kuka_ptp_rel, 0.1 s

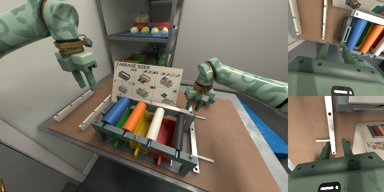R joints 104 19 -90 71 -124 110 6, 602 -104 96, 0 1 -100, -19 98 1, 35. L joints 135 67 -94 114 -120 138 -5, 420 326 260, -1 0 -100, -4 -100 0, 44. Torso joints 235. Base. Head 18 39. Camera 193 27 460, 74 24 -63, 31 -95 0

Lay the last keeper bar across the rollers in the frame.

R: PTP_REL {A1 -0.67, A2 -0.14, A3 -0.21, A4 -0.87, A5 -0.53, A6 -0.40, A7 1.63}
